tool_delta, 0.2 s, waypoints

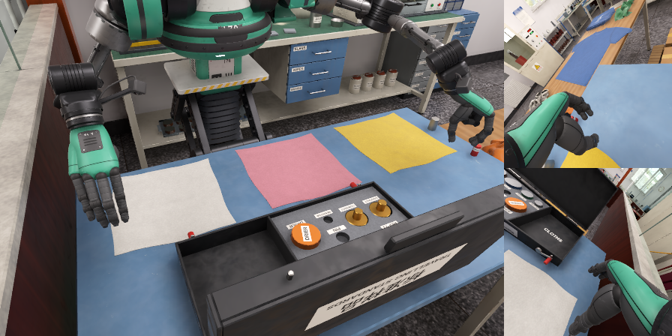R -251 417 453, 1 100 0, 41 0 -91, 96, tips 15 -12 123, 21 106 124, 4 106 125, -13 107 122, -28 104 102. L 542 441 702, 0 100 -1, -98 0 20, 35, tips 15 -22 124, 24 -72 125, 7 -72 125, -10 -40 66, -21 -39 59. Base. Camera 546, 0 61 79, 100 -1 0

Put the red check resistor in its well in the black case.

R500500500t500500500 L475476501500499490501t500501500i500500500m500500500r500500499l500500500 B500500500
